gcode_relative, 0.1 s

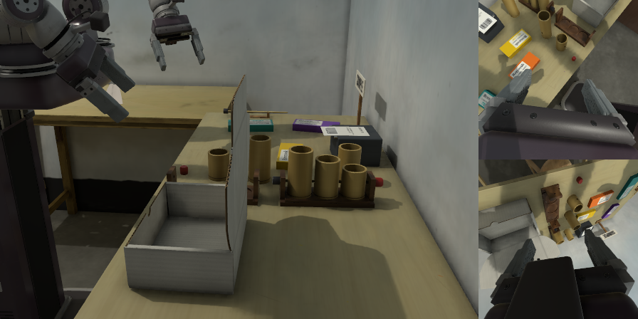R 274 -267 1034, 57 31 -76, -10 94 31, 94. L 331 91 1045, 34 -53 -77, -89 -45 -8, 94. Base. Camera 522 -1079 1232, -3 93 -37, 100 4 0

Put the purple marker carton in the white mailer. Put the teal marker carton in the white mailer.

T1 G91 G1 X-0.3 Y-0.3 Z0.0
T2 G91 G1 X-0.3 Y-0.3 Z0.1
M100 (base) 4.9 26.4 -2.0
